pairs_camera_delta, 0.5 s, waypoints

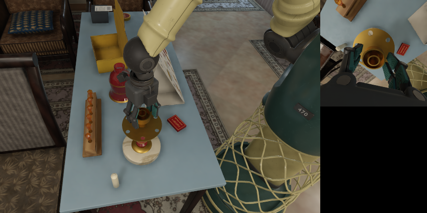R -57 28 673, -5 66 75, 78 -45 44, 66. Base. Camera 747, 7 -65 -76

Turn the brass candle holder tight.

position x=+0 y=+0 z=+0 rotation rx=+3.0 ry=-39.8 rz=-45.7
